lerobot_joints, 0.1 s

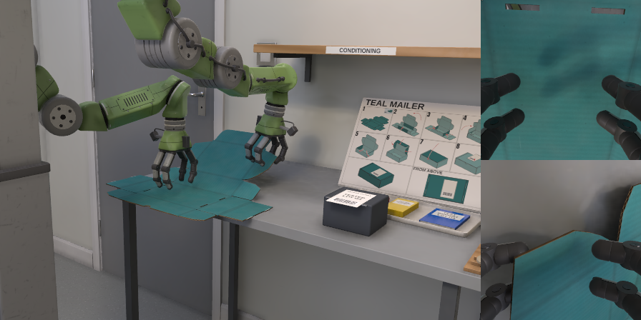R joints -2 37 24 28 153 111 -27, 643 -138 879, -4 15 -99, -99 11 6, 49, tips 18 -33 131, 18 32 131, -18 32 131, -18 -33 131. L joints -25 -2 24 84 131 133 -24, 442 31 838, 0 -1 -100, 100 0 0, 72, tips 18 44 146, 18 -44 145, -18 -43 145, -18 43 145. Torso joints 767. Base. Camera -557 -908 1211, 79 57 -22, 58 -81 2
{"right_j1.pos": -2.2, "right_j2.pos": 36.9, "right_j3.pos": 24.1, "right_j4.pos": 28.4, "right_j5.pos": 152.5, "right_j6.pos": 111.5, "right_j7.pos": -27.5, "right_grip.pos": 39, "right_thumb_x.pos": 18.4, "right_thumb_y.pos": -32.6, "right_thumb_z.pos": 130.7, "right_index_x.pos": 18.4, "right_index_y.pos": 32.5, "right_index_z.pos": 131.0, "right_middle_x.pos": -18.4, "right_middle_y.pos": 32.5, "right_middle_z.pos": 131.0, "right_ring_x.pos": -18.4, "right_ring_y.pos": -32.7, "right_ring_z.pos": 131.4, "left_j1.pos": -24.7, "left_j2.pos": -2.2, "left_j3.pos": 24.2, "left_j4.pos": 83.7, "left_j5.pos": 131.1, "left_j6.pos": 133.2, "left_j7.pos": -24.3, "left_grip.pos": 57, "left_thumb_x.pos": 18.4, "left_thumb_y.pos": 43.8, "left_thumb_z.pos": 146.2, "left_index_x.pos": 18.4, "left_index_y.pos": -44.0, "left_index_z.pos": 145.4, "left_middle_x.pos": -18.4, "left_middle_y.pos": -42.7, "left_middle_z.pos": 144.9, "left_ring_x.pos": -18.4, "left_ring_y.pos": 43.1, "left_ring_z.pos": 144.7, "t1.pos": 767.4, "forward.pos": 0.0, "left.pos": 0.0, "turn_left.pos": 0.0}

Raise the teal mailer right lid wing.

{"right_j1.pos": -2.2, "right_j2.pos": 37.1, "right_j3.pos": 23.8, "right_j4.pos": 28.3, "right_j5.pos": 152.7, "right_j6.pos": 111.2, "right_j7.pos": -27.4, "right_grip.pos": 39, "right_thumb_x.pos": 18.4, "right_thumb_y.pos": -32.5, "right_thumb_z.pos": 130.7, "right_index_x.pos": 18.4, "right_index_y.pos": 32.6, "right_index_z.pos": 131.0, "right_middle_x.pos": -18.4, "right_middle_y.pos": 32.6, "right_middle_z.pos": 131.0, "right_ring_x.pos": -18.4, "right_ring_y.pos": -31.8, "right_ring_z.pos": 130.8, "left_j1.pos": -16.5, "left_j2.pos": -5.4, "left_j3.pos": 26.7, "left_j4.pos": 84.9, "left_j5.pos": 129.6, "left_j6.pos": 134.6, "left_j7.pos": -34.0, "left_grip.pos": 51, "left_thumb_x.pos": 18.4, "left_thumb_y.pos": 41.4, "left_thumb_z.pos": 145.1, "left_index_x.pos": 18.4, "left_index_y.pos": -34.9, "left_index_z.pos": 142.1, "left_middle_x.pos": -18.4, "left_middle_y.pos": -35.3, "left_middle_z.pos": 141.8, "left_ring_x.pos": -18.4, "left_ring_y.pos": 35.1, "left_ring_z.pos": 142.4, "t1.pos": 767.6, "forward.pos": -0.3, "left.pos": 0.1, "turn_left.pos": 0.0}
